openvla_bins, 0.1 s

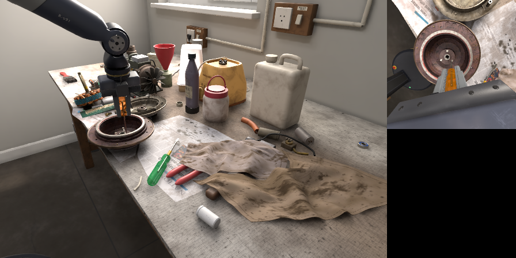R -219 -54 781, -5 81 59, 91 -21 36, 19. Base. Camera 461, 0 -87 -49

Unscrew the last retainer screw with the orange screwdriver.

128 130 127 130 127 130 1 128 128 128
